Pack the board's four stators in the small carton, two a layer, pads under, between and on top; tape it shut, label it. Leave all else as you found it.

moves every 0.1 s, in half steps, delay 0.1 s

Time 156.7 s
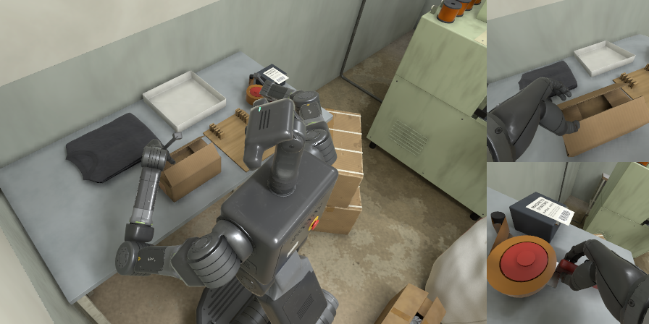C552 R549809588481595523576500565017t516535624i523566625m507566625r490541563l479540558e570729495 L441766462531590531565504424055t515488625i524418626m506418625r490460566l478461560e434755355

Rm499489496r500500497l501500498
Rl501500498
Rm500490496r500500497l500500498
hold
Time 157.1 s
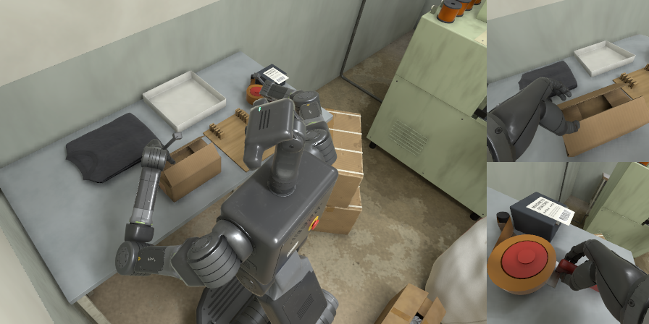C552 R548809588480595523576500565016t516534624i523566625m506566625r490541561l479540555e570729495 L441766462531590531565504424055t515488625i524418626m506418625r490460566l478461560e434755355

R498496496r500501497l500500498
R498480496
R498456498t501526489i499488497m500491497r500501497l500501498
R500422498t499519493i499491498m500494498l500501498
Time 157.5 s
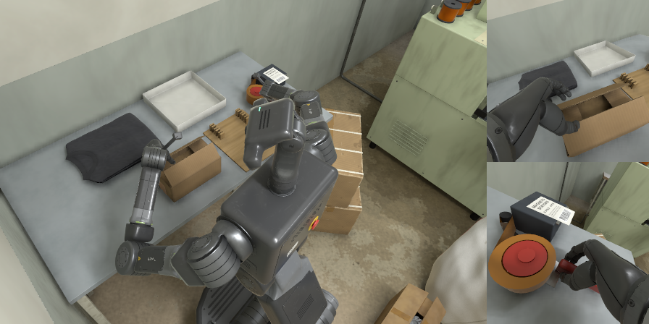C552 R548807588480595523575500566016t516534624i523566625m506565624r490542558l479540553e572728496 L441766462531590531565504424055t515488625i524418626m506418625r490460566l478461560e434755355

R500398498t500523491i499490497m500493497r500501498
R502380496t501526489i499489497m500492497l500501499
R500378496t503528488i499488497m500491497
R498376496
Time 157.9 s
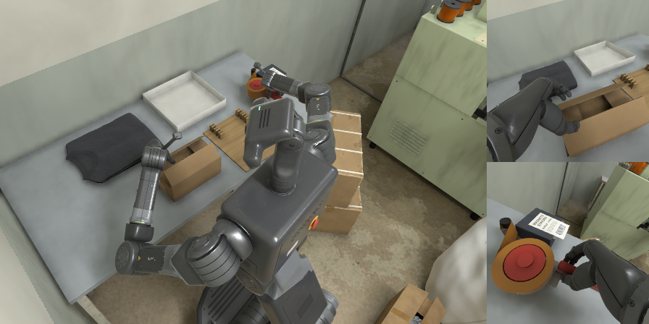C552 R548788588480595523576500565017t514533624i523566625m506565624r490543555l478541551e582718496 L441766462531590531565504425055t515488625i524418626m506418625r490460566l478461560e434755355

R490382494502496502500i499488496
R474384488502488502500e526460498
R456396482504478502500e522464498
R438420476504470504500
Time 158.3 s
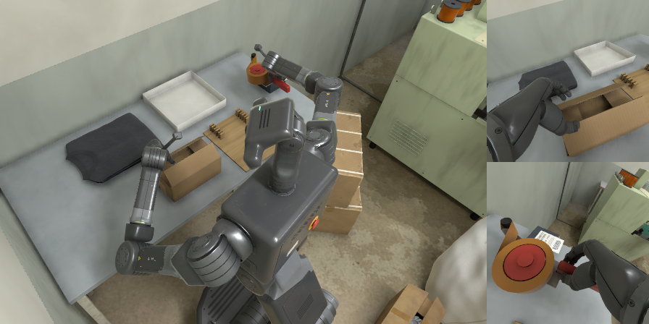C552 R545766587479595522572500569017t515533624i523565625m506565624r490543555l478541551e587710496 L441766462531590531565504424055t515488625i524418626m506418625r490460566l478461560e434756355

R424444473504464504500
R416464469504460504500
R414476469506460504500
R416482471506460504500
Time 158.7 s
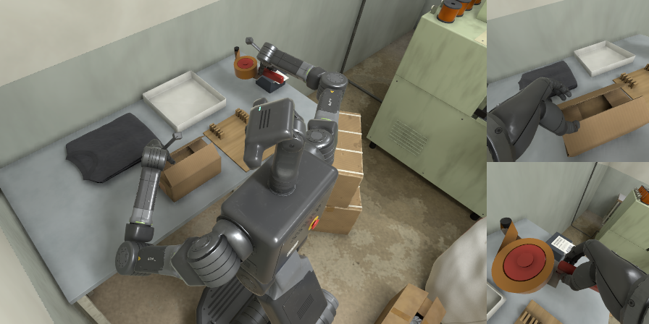C552 R529756581473595518553499585017t515533624i523565625m506565624r490543555l478541551e587709496 L441766462531590531565504424055t515488625i524418626m506418625r490460566l478461560e434756355

R418482471506460504500
R416480469504460504500
R416482469504460504500
R416480469504460504500e480496506
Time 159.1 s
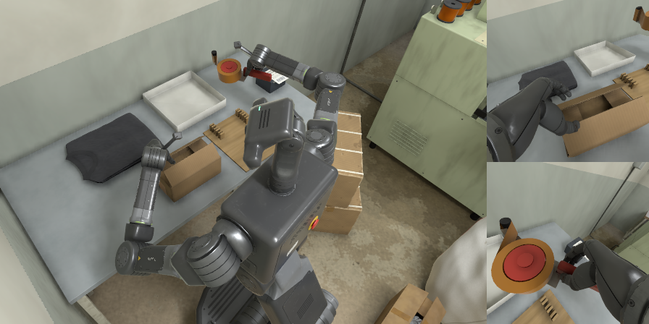C552 R513754575468594513528497596017t515533624i523565625m506565624r490543555l478541551e584709497 L441766462531590531565504424055t515488625i524418626m506418625r490460566l478461560e434756355

R418482471506462504500
R416480471506462504500
R418482471504460502500
R416480471504460504500t504529487i499489497
